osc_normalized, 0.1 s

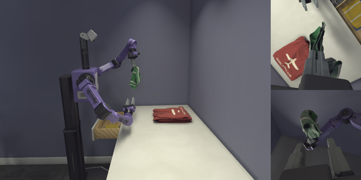R 413 -56 1050, 24 77 59, -84 47 -28, 43. L 462 94 1332, -1 -25 -97, -53 82 -20, 3. Base. Camera 282 -1547 1456, 11 97 -21, 99 -12 -3

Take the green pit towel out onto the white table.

[0.015, 0.030, 0.015, -0.022, -0.089, -0.044, 0.09, 0.000, 0.000, 0.000, 0.000, 0.000, 0.000, 1.00, 0.000, 0.000, 0.000]
